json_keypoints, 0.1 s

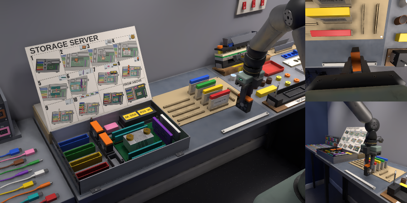R 506 -148 73, 0 0 -100, 7 -100 0, 24. Camera -227 790 825, 68 -46 -57, -53 -85 4
{"arm": {"points": [505.7, -148.1, 192.8, 504.5, -126.0, 72.8, 507.4, -170.2, 72.8]}}

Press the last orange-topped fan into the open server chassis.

{"arm": {"points": [506.4, -121.3, 225.4, 505.8, -111.4, 105.4, 507.1, -131.3, 105.4]}}
